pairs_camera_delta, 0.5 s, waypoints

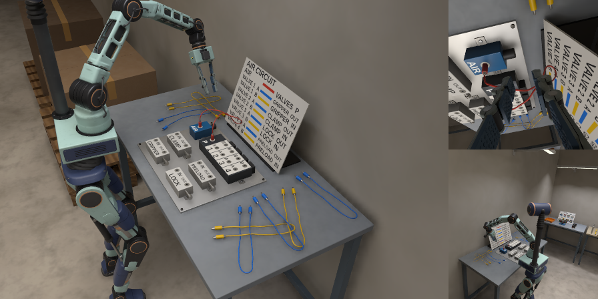R -63 -278 1970, 26 95 17, 85 -31 42, 30. Base. Camera 1161, 1 -79 -61

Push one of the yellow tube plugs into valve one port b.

position x=+11 y=-14 z=+135 rotation rx=-0.3 ry=-0.4 rz=-1.0
